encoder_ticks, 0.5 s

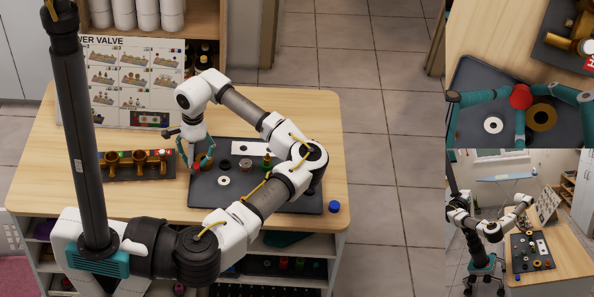R joints 91 36 -81 97 -92 97 -123, 517 -77 56, 0 0 -100, 100 8 0, 28, tips 0 -18 199, 19 12 199, -18 11 199. Torso joints 303. Base. Camera -690 -415 1495, 66 14 -74, 21 -98 1
3084,2452,1121,3153,1002,3150,646,28,0,-18,199,19,12,199,-18,11,199,303,0,0,2048

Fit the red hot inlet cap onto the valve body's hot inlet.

3127,2269,1125,2989,1015,3178,278,13,0,-8,196,5,4,194,-3,2,194,303,0,0,2048
